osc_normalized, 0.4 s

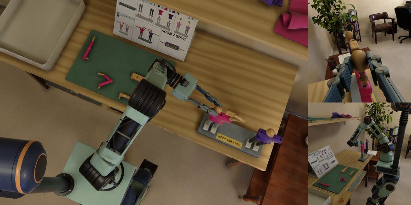R 434 -312 314, -18 -97 -17, -98 16 10, 30. Base. Camera 59 -198 1481, 25 10 -96, 39 -92 0

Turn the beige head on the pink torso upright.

[0.001, 0.000, -0.050, 0.000, 0.000, 0.000, 1.00, 0.000, 0.000, 0.000]
